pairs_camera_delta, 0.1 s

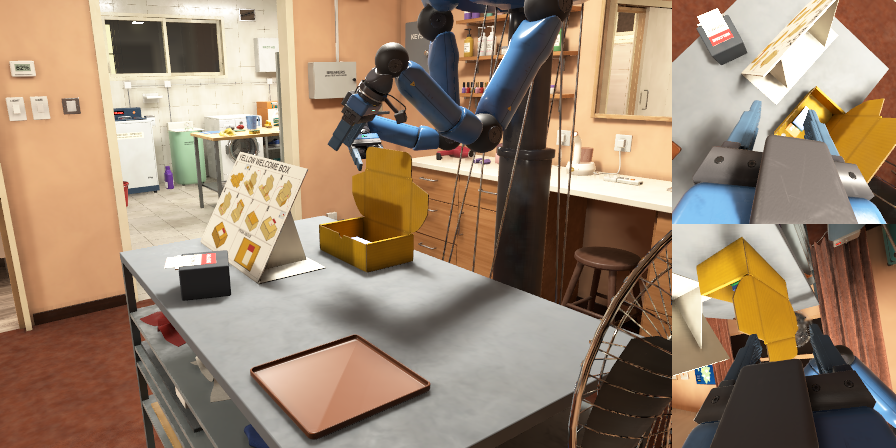R 112 -183 1637, 23 72 -66, 97 -9 23, 70. L 13 -197 1285, -50 74 46, 43 -25 87, 62. Base. Camera 1316, -3 -96 -26

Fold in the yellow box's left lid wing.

R: position x=+3 y=+0 z=-2 rotation rx=+0.2 ry=+0.0 rz=+0.2 | L: position x=+3 y=+0 z=-3 rotation rx=+0.1 ry=+0.0 rz=+0.1 | base forward=+4 left=-15 turn_left=+1.7
